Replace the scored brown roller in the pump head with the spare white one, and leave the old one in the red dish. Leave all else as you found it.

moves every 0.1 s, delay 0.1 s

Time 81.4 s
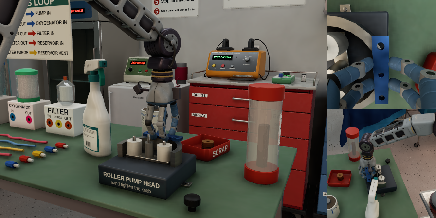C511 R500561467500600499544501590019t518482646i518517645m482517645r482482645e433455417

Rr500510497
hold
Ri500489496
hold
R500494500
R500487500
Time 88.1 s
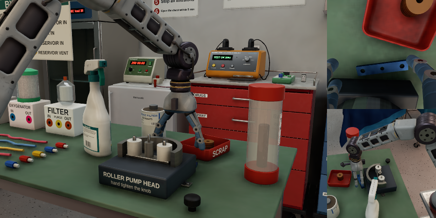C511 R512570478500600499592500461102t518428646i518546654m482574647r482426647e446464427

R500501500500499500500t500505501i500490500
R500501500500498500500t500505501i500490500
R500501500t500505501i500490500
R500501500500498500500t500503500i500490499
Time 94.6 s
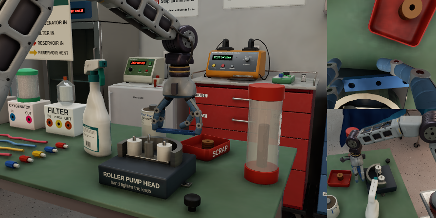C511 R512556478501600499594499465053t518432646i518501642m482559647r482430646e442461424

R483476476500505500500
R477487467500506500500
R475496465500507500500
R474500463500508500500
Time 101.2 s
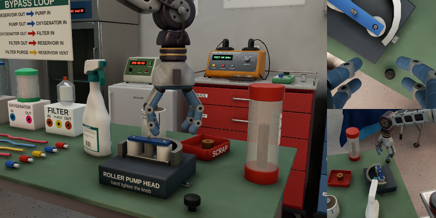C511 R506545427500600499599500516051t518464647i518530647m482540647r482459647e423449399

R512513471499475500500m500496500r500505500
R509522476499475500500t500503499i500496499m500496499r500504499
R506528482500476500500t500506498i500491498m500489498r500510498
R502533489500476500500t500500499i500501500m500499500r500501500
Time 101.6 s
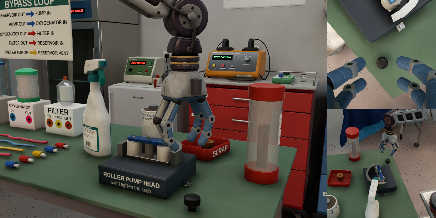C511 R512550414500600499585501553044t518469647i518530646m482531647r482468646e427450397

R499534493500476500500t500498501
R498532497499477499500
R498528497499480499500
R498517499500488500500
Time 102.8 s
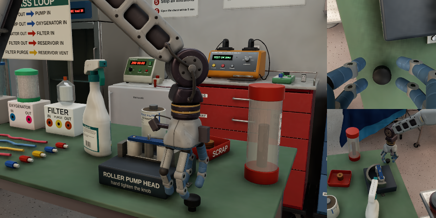C511 R512574410500600499554501584045t518469647i518530646m482530647r482469646e438453397

R500513500
hold
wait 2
Rt500504500i500497500m500496500r500503500
Rt500505500i500496500m500495500r500505500
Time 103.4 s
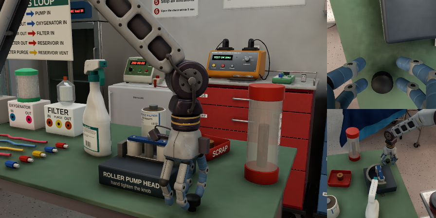C511 R512579410500600499554501584045t518469647i518530646m482530647r482469646e441455398

Rt500506500i500496500m500495500
Rt500505500i500496500m500495500r500505500
Ri500496500m500497500r500504500
Rt500504499i500495499m500494499r500505499
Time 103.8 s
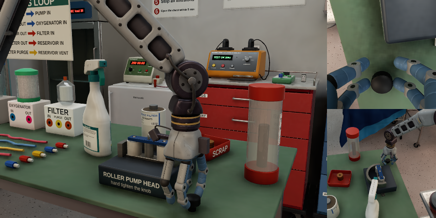C511 R512579410500600499554501584034t518476647i518526646m482525647r482474646e441455398

R500497500t500508497i500490497m500488496r500511497
R500491500t500499500i500499501m500499500r500502500
R500481500t500497501
R500470500
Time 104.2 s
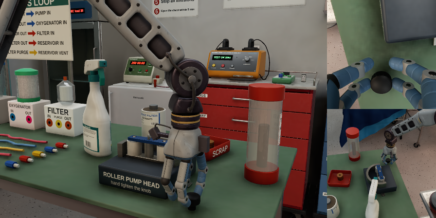C511 R512577410500600499554501584021t518481645i518519645m482523646r482476646e440455398

R500459500r500503500
R500451500i500501500
R498448503m500498499r500503500
R496450509
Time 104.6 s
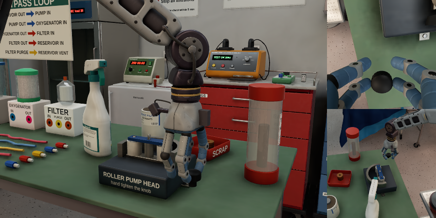C511 R512561410500600499554501584029t518477647i518522647m482524647r482476647e432451396

R491459514500488500500m500497499r500503499
R486472517500468500500
R483484519500452500500r500504499
R482493521499446501500m500496499
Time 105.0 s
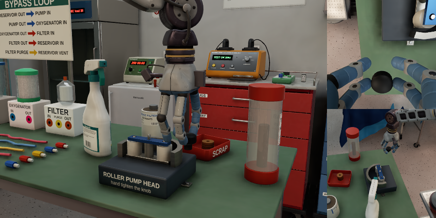C511 R509545413500600499544501590029t518477647i518523647m482524647r482476647e422449396

R483498522499445501500
R484500522500444501500r500504499
R486500523500444500500
R488500524500444500500m500495499
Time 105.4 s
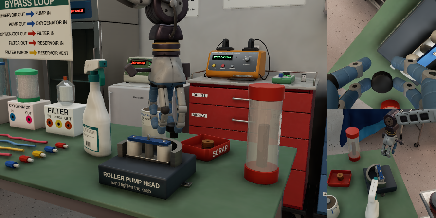C511 R501543423500600498461501592029t518477647i518523647m482524647r482477647e417448397

R489500525500444501500
R490500525500444501500
R490500527500445501500m500495499
R490500529500445500500
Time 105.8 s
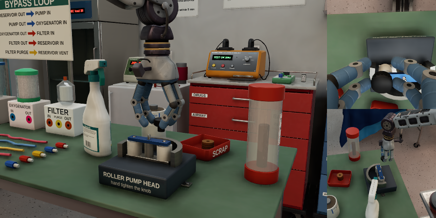C511 R496543433500600498407501537029t518477647i518523647m482524647r482477647e415448398

R492505527500452500500r500505498
R493512521501466500500m500494499
R496514512501481501500
R498507505
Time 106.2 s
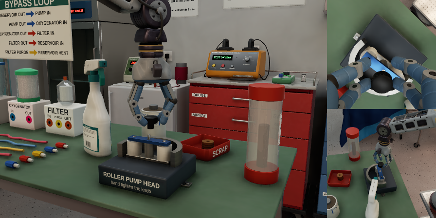C511 R493545444501600499404500472029t518477647i518523647m482524647r482477646e416448401

R500502501500498500500
hold
hold
Rm500494499r500506499
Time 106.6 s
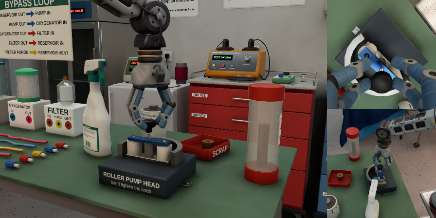C511 R492547445500600499406500465029t518477647i518523647m482523647r482476646e417448401

hold
R500502500
R500504499
R500505499m500493498
R500506500
R500507500
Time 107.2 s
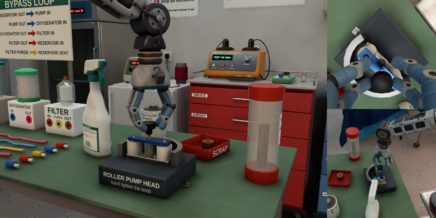C511 R492548445500600499406500465029t518477647i518523647m482523647r482476647e417448402

R500506500
Rr500507498
Rm500493498
hold
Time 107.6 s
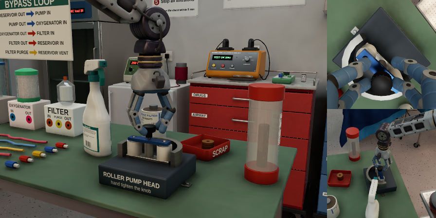C511 R492550445500600499406500465029t518477647i518523647m482523647r482477647e418448402

hold
R500500500500505500500m500493497r500507498
R499500499500512500500
R496500499500529500500r500507498
R493500499500547500500
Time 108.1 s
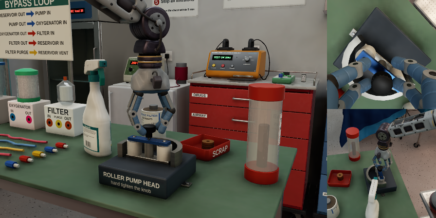C511 R492550445500600499403500477029t518477647i518523647m482524646r482477646e418448402

R491500501500557500500
R491500503500559500500r500507499
R492500504500559500500m500492498
R494500506500559500500
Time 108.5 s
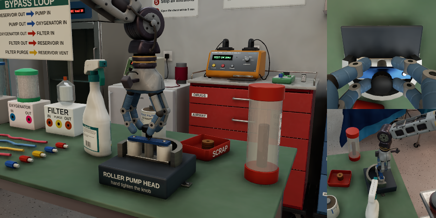C511 R489550445500600499415501552029t518477647i518523647m482523646r482477647e416448401

R495500507500560500500
R496500508500560500500
R498500509500559499500m500491498
R500500509500559499500
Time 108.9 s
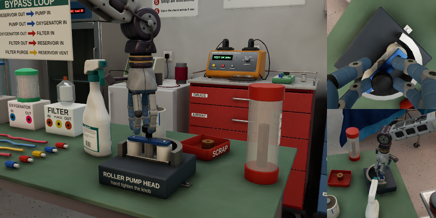C511 R487550448500600499482501598029t518477647i518523647m482524646r482477647e415448401

R502500509501559500500
R504500508501560500500m500491498r500507498
R506500507500560500500
R507500506500559500500
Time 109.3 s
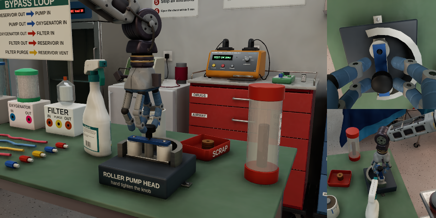C511 R487550452500600499561501579029t518477647i518523647m482524647r482477647e417448403

R508500504500559499500
R509500502500559499500m500491498
R509500500500559499500
R509500499501559499500
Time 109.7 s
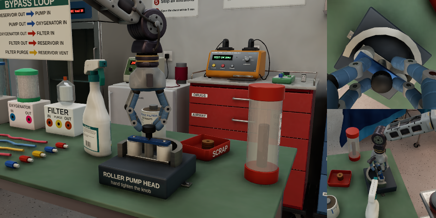C511 R491550453500600499600500508029t518477647i518523647m482523647r482477647e420449405

R508500497501560499500
R508500495500560500500
R507500494500559500500r500508497
R505500493500559500500
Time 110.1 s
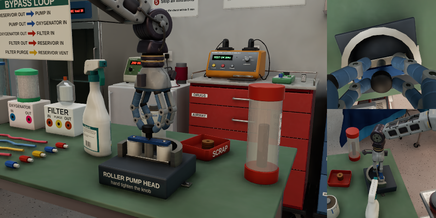C511 R494550452500600499572499431029t518477647i518523647m482523647r482476647e422450406

R503500492500559499500
R502500491500559499500
R500500491500559500500
R499500491500559500500m500492497r500509498
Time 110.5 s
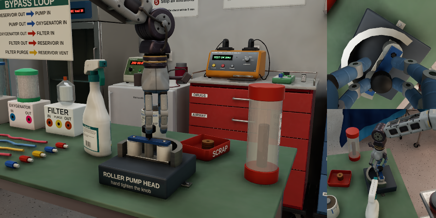C511 R495550449500600499498499400029t518477647i518523647m482522647r482476646e422449405

R497500492500559500500
R496500493500556499500
R497500496500536500500
R499500498500515500500
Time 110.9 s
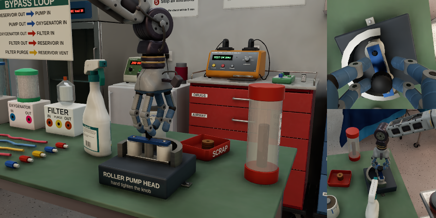C511 R494550446500600499427500431029t518477647i518523647m482523646r482477647e420449403

hold
Rr500509498
Rt500498500i500502500m500493498r500507498
R500500500500498500500t500495500i500505500m500497498r500503498
R500500500500497500500r500502498
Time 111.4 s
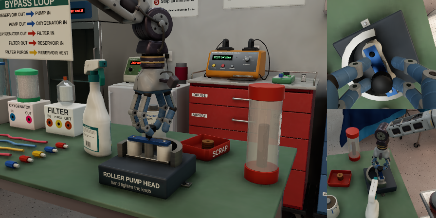C511 R494550445500600499423500436030t518477647i518523647m482523646r482477647e420449403

R501500500500496500500m500498499
R501499500500495500500m500499499r500502499
R501499501500494500500r500501500
R501499501500489500500m500500499
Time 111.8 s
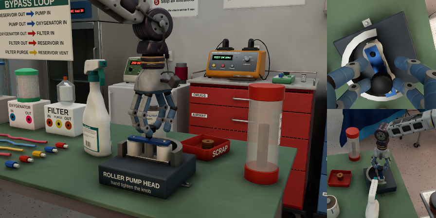C511 R494551446500600499427500432039t518473647i518527647m482524646r482476646e420449403

R502500504500470500500m500501500r500499500
R504500507500450500500
R503501509499439500500m500502501
R501501509499437500500m500502501r500498500
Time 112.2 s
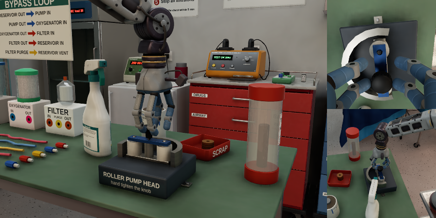C511 R495550447500600499459500409039t518473647i518528647m482525645r482475646e421449404

R499500509500437500500m500502501r500498501
R498499509500437501500
R495500509500437501500
R494500508500437500500
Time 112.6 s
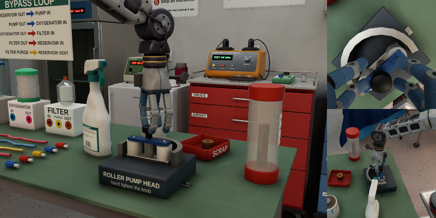C511 R495550451500600499545499411039t518473647i518528647m482527646r482473647e422450405

R492500505500437500500
R491500503500436500500
R490500501500436501500
R491500499500437501500
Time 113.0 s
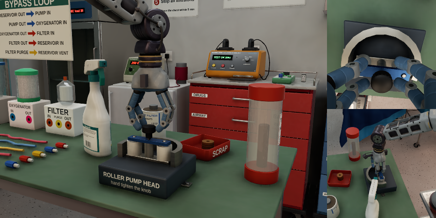C511 R492550453501600499598499479039t518473647i518528647m482527646r482473647e420449405

R491500497500437501500
R492500496500437500500
R493500494500437500500
R494500492500437500500
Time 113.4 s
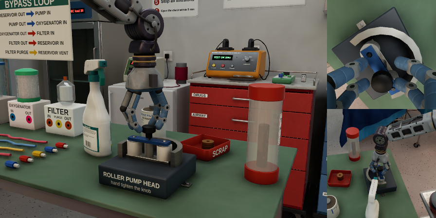C511 R488550452500600499578500563039t518473647i518528647m482527646r482473647e418449404

R497500491500436501500
R499500491499436500500
R501500491499437500500
R502499491500437500500
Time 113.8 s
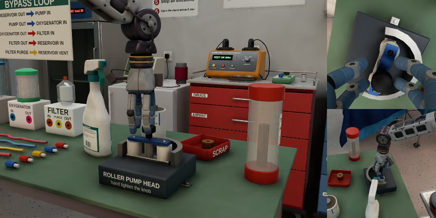C511 R487551449500600499499501600039t518473647i518528647m482527646r482473647e416448402

R505500492500437501500
R506500493500436500500
R508501495499436500500
R509500496499437500500
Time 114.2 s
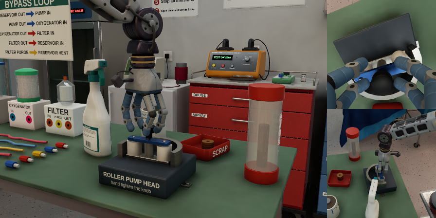C511 R488550446500600499422500562039t518473647i518528647m482527646r482473647e416448401

R510500498500437500500
R508500500500441500500
R505500501500461500500
R502500501
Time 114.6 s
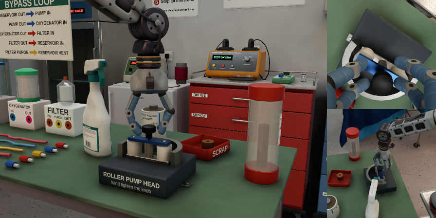C511 R492550445500600499402500480039t518473647i518528647m482527646r482473647e418448402

R501500500500497500500
hold
R500500500
Rt500502500i500498500m500498500r500502500
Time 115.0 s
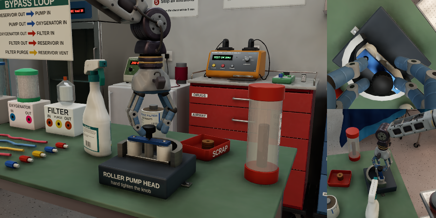C511 R493550445500600499406500466039t518473647i518528647m482527646r482473647e419449402

R499500500500502500500t500505500i500495500m500495500r500505500
R499500500500504500500t500501500i500498500m500499500r500501500
R499500500500506500500t500505499i500491498m500492498r500508498
R499500499500511500500t500510497i500484495m500484495r500516495
R495500499500530500500t500516494i500477491m500476491r500524491
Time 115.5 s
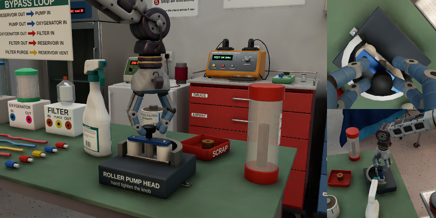C511 R492550445500600499404500470031t518476646i518523647m482524646r482476646e418448402

R492500500500550500500t500511496i500484494m500478492r500521492
R491500502500561499500t500492503i500512504m500499500r500500501
R491500503500563500500i500518507m500500501
R492500505500564500500m500499501
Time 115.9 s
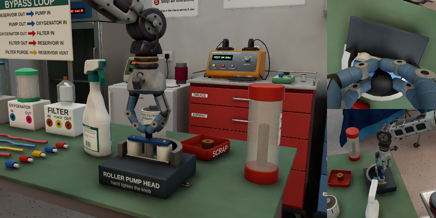C511 R490551445500600499404501529003t518487643i518507641m482523646r482477646e416448401

R494500507500564500500
R495500509500563500500m500496499
R497500509500563500500r500503499
R499500509500564500500m500496499
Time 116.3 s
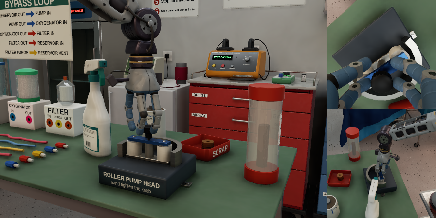C511 R487550447500600499463501593028t518478646i518522647m482524647r482476647e415448401

R501500509500564499500
R504500509501564499500r500504499
R505500508501564499500m500496499
R507500506500564500500m500495499
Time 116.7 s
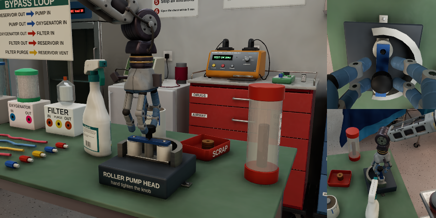C511 R487551451500600499549501587028t518478646i518522647m482524647r482476647e417448403

R508500505500563500500
R509500503500563500500r500505499
R509500501501564499500m500494499r500505498
R510500498501564499500
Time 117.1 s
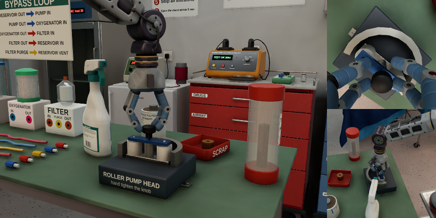C511 R490551453500600499599500516028t518478646i518522647m482524647r482477647e420449405

R509500496500564500500m500494498
R508500495500564500500r500505498
R506500493500564500500m500494498r500506498
R505499492500563499500
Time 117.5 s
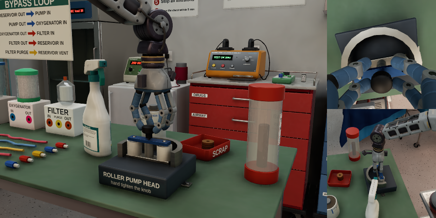C511 R494551452500600499573499432028t518478646i518522647m482523647r482476647e422450406

R503500491500563500500m500493498r500506499
R500499491500563499500r500507499
R499499491500564500500
R497499491500564500500m500493498
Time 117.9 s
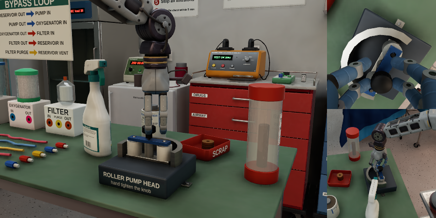C511 R495551449500600499493499400028t518478646i518522647m482523647r482476647e422449405

R495500492500560500500r500507498
R496500495500539499500m500492498r500508498
hold
hold
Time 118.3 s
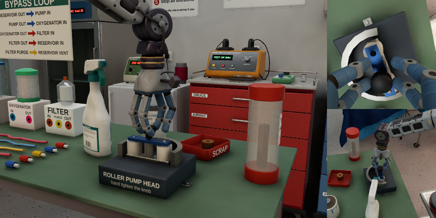C511 R494551446501600499425500433028t518478646i518522647m482523647r482477647e420449403

hold
R500500500500498501500t500496500i500504500m500496498r500504498
R500500500500497501500t500495500i500506500m500498498r500502498
R501500500500494500500i500505500m500499498r500501498
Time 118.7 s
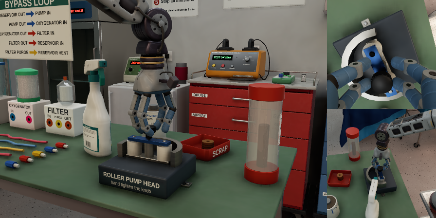C511 R494551446500600499425500434030t518477646i518523647m482523647r482477647e420449403

R501499501500489500500t500498500m500500499r500501499
R503499504500470500500r500501499
R504500507500450500500m500501500r500500499
R503500509500439500500m500501500
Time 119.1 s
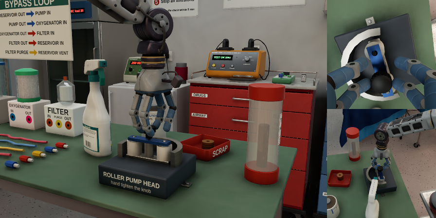C511 R494551446500600499440499420039t518473646i518528647m482524645r482475646e420449403

R501500510500437500500m500502500r500499500
R499500509500437500500m500502501r500499501
R498500509500436500500m500502501r500498501
R496500508500436500500r500498501
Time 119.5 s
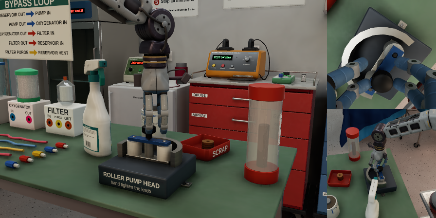C511 R495551450500600499522499403039t518473646i518528647m482526646r482474645e422450405

R494500508500436500500
R492500505500437500500
R491500504500437500500
R491500501500437500500
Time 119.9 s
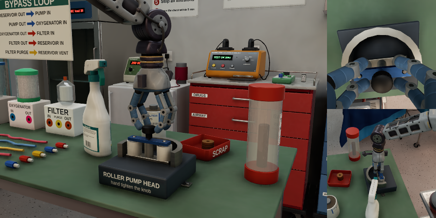C511 R493551453500600499590499457039t518473646i518528647m482527646r482473646e421449406

R491500500499436501500
R491500497499436501500
R491500496500437501500
R493499493500437500500
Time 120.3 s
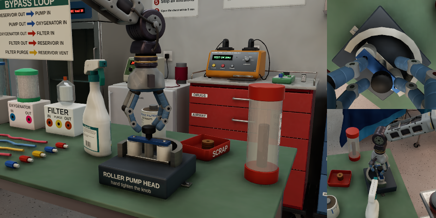C511 R489551453500600498590501544039t518473646i518528647m482527646r482473646e419449405

R495500492500437500500
R497500491500436500500
R498500491500436501500
R500500490499436501500
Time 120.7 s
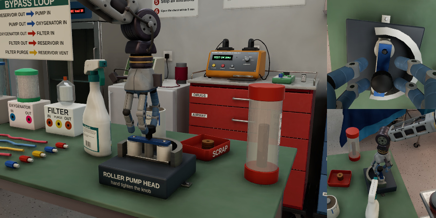C511 R487551450501600499522501598039t518473646i518528647m482527646r482473646e416448402

R503500491499437500500
R505500492500437500500
R506500493500436500500
R508500494500436500500
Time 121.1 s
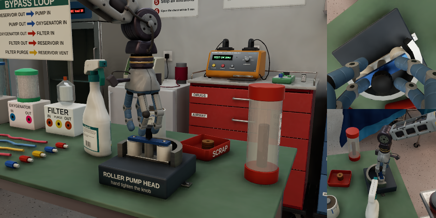C511 R488551446500600499438501578039t518473646i518528647m482527646r482473646e415448401

R509500496500436500500
R510500499499437500500
R509500501499441500500
R505500501500461500500
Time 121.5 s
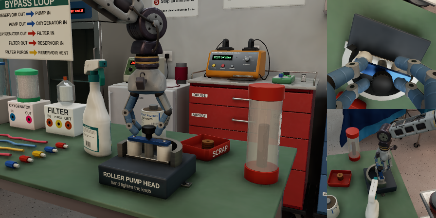C511 R491551445500600499400500500039t518473646i518528647m482527646r482473646e417448402

R502500500500484500500
hold
hold
R499500500500502500500t500501500i500498500m500499500r500501500
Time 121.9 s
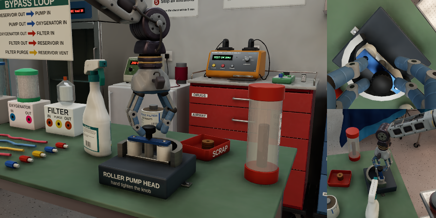C511 R493551445500600499406500466039t518473646i518528647m482527646r482473646e418448402

R499500500500504500500t500505500i500495500m500495500r500504500
R499500499500506500500i500495500
R499500499500511500500t500501500i500497500m500498500r500502500
R496500499500530500500t500506498i500490497m500490497r500510497
